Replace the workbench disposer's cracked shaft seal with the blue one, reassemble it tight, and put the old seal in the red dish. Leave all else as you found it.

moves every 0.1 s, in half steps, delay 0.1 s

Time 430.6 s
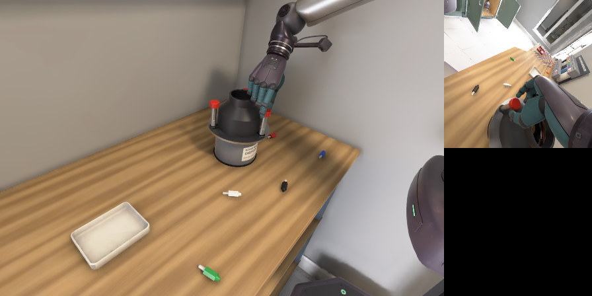C536 R535572397499600500456500410020t515522624i515572625m506544574r490540566l478539560e605476376

hold
hold
R502500499500502500500t500503500i500497500
Rt500511500i500489500
R502498499500504500500t500511500i500489500
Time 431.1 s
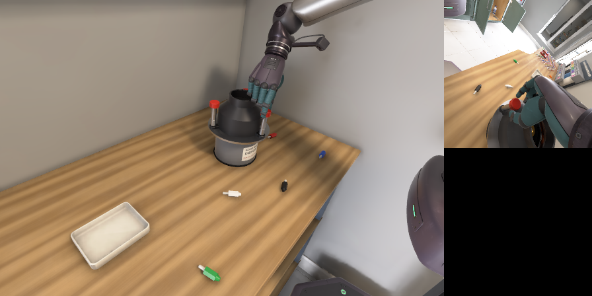C536 R535572397500600500459500409020t515523624i515572625m506544574r490540566l478539560e603477377

R502498499500506500500t500501500i500498500
R502498499500514500500t500505498i501495498m500500499r500500499l501500499
R502500499500528500500t501512496i502489496m500500497r500500497l501500497
R502498499500564500500t501516495i502485495
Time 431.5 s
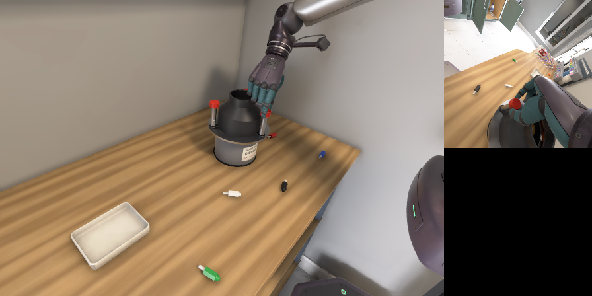C536 R535572397500600500455500411013t515527625i515566626m506544574r490540565l478539560e604476376

R501498498500598500500m500500497r500500497
R503498497501622502500t502517495i502485495m500500497r500500497l501500498
R501498498501630502500m500500497l501500498
R502498499502632499500m500500497r500500497l500500498
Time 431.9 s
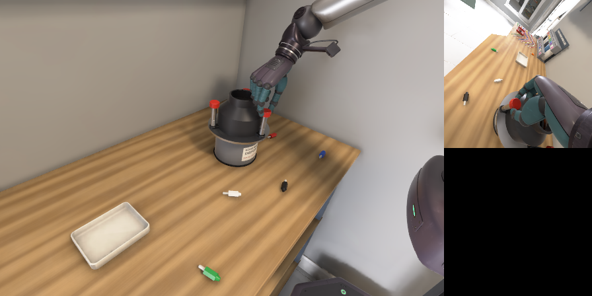C536 R535572397500600500417500444011t514528624i516565625m506544570r490540562l479539557e610470368

R502498499500628500500t504517496m500500497r500501497l500500498
R502496499501606502500
R502498499502582501500m500500497r500501498l500501498
R502498499502564499500
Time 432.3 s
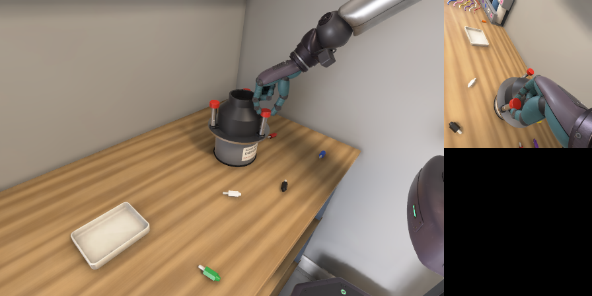C536 R535572397500600499402500518010t514529624i516565625m506544567r490541559l479540554e613462352

R501498498502558499500t504516495m500500497r500501498l500501498
R501498498500556500500
R501498498500552500500e461500438
R502498499500548500500m500501499r500501499l500501499
